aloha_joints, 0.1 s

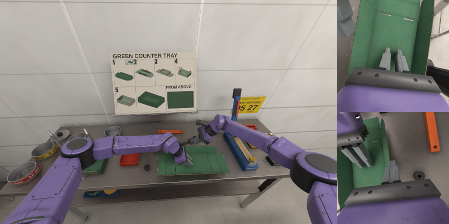R joints 91 29 72 65 117 73 -101, 598 -75 55, -9 61 -79, 98 18 2, 0. L joints 80 27 83 95 75 53 -30, 498 -57 19, 10 -56 -82, -99 -17 0, 18. Torso joints 697. Base. Camera 134 13 628, 79 10 -60, 13 -99 0
[1.389, 0.477, 1.444, 1.653, 1.302, 0.923, -0.519, 0.19, 1.582, 0.506, 1.251, 1.133, 2.047, 1.268, -1.769, 0.00, 0.697, 0.000, 0.000, 0.000]

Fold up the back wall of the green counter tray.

[1.377, 0.462, 1.435, 1.629, 1.299, 0.918, -0.522, 0.19, 1.574, 0.580, 1.255, 1.241, 2.062, 1.239, -1.756, 0.00, 0.696, 0.000, 0.000, 0.000]
